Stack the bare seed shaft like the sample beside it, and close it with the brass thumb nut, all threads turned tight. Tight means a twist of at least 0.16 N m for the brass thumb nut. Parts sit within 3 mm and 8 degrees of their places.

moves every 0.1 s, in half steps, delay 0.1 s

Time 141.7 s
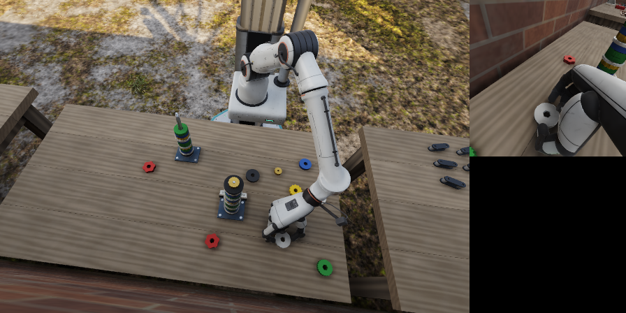C560 R552710283505591458401500490033t522529661i522604663m509561605r486557594l470556585e551603404

hold
hold
Rt502505494i501495494
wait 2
Rt499499501i500501500
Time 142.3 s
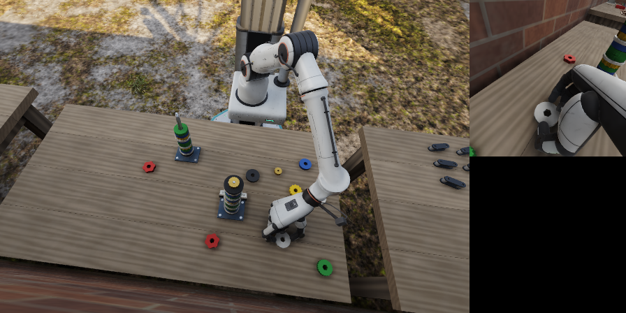C560 R552710283505591458401500490028t524532656i523602657m509561605r486557594l470556585e551603403

Rt498501503i500497500m500500499r500500499l500500499
Rt499505502i501493499m500500496r500500496l500500496
Rt501509498i502491496m500499495l501500496
Rm500500495r500500496l501501496
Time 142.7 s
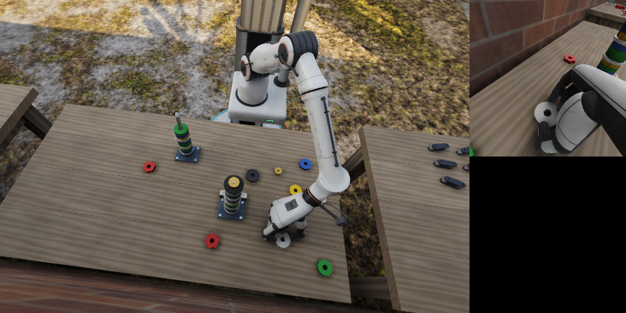C560 R552710283505591458401500490028t522532659i523601658m509561603r486557591l470556582e551603404

Rm500500495r500500496l501501496
Ri501492497m500500495r500500496
R498496502m500500496r500501496l500501497
Rt500510497m500500496r500501496l500501497
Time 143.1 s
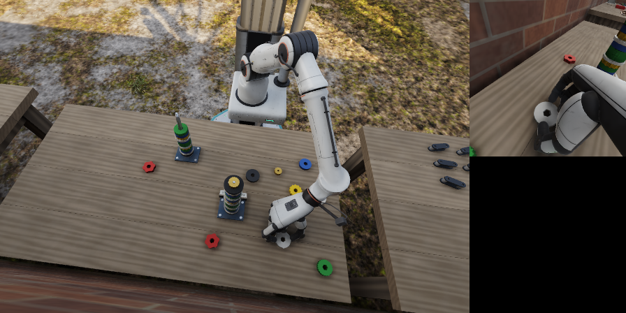C560 R552710283505591458401500490028t523531659i524600657m509561596r486557586l470557578e551603404

R500494502m500500496r499501496l500501497
R500490502
R494474508500504500500m500501497r499501497l500501497
R486452522500510500500
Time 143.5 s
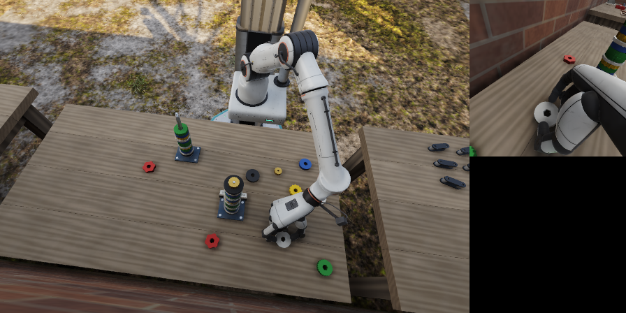C560 R552709283504591458401500490028t523531659i524600657m509561592r486558582l469558575e551602405

R476434540500518500500
R467428558500526500500m500502498r500502499l500501499
R461430568500530500500
R455434574502532500500
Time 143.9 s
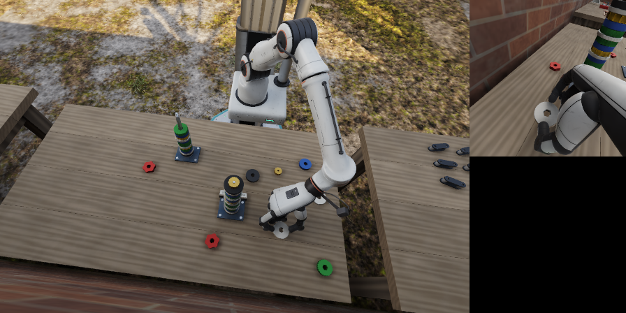C560 R546695293498590457400500505029t523531659i524600657m509563589r486559580l469559572e548594413

R449438576502532500500r499502499
R447442574502530500500
R445442572502528502500
R441442571502524502500
